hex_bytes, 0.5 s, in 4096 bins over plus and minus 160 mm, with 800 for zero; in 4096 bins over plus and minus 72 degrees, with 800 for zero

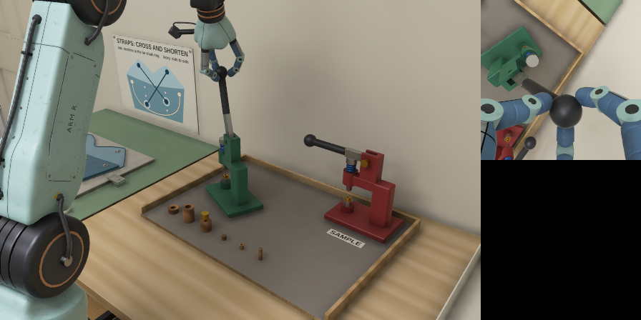R -55 308 1078, 7 94 34, 58 -32 75, 28, tips 0 -18 144, 21 13 148, -17 16 145. Base. Camera 653, -1 45 89, 100 3 0

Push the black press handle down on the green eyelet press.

88C8308D184C81B7EBD2780080080080080080080A7F4802800800800
